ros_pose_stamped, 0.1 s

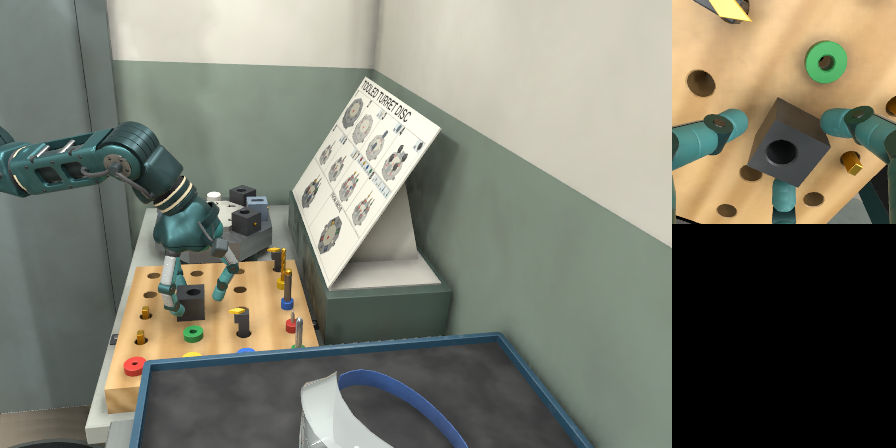R 443 -62 928, 0 0 -100, -98 -20 0, 59, tips 0 -38 153, 33 19 153, -33 19 152. Base. Camera 636 -768 1387, 3 91 -42, 100 0 6
pose: {position: {x: 0.4430, y: -0.0616, z: 0.9284}, orientation: {x: -0.773, y: 0.634, z: 0.000, w: 0.002}}
gripper: {position: 0.0592}
thumb: {thumb_x: 0.0000, thumb_y: -0.0379, thumb_z: 0.1526}
index: {index_x: 0.0330, index_y: 0.0191, index_z: 0.1527}
middle: {middle_x: -0.0326, middle_y: 0.0188, middle_z: 0.1522}
base: {forward: 0.0000, left: 0.0000, turn_left: 0.000}

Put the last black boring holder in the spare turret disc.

pose: {position: {x: 0.4429, y: -0.0615, z: 0.9286}, orientation: {x: -0.774, y: 0.633, z: -0.001, w: 0.002}}
gripper: {position: 0.0548}
thumb: {thumb_x: 0.0000, thumb_y: -0.0339, thumb_z: 0.1526}
index: {index_x: 0.0290, index_y: 0.0171, index_z: 0.1527}
middle: {middle_x: -0.0296, middle_y: 0.0168, middle_z: 0.1522}
base: {forward: 0.0001, left: 0.0000, turn_left: 0.000}
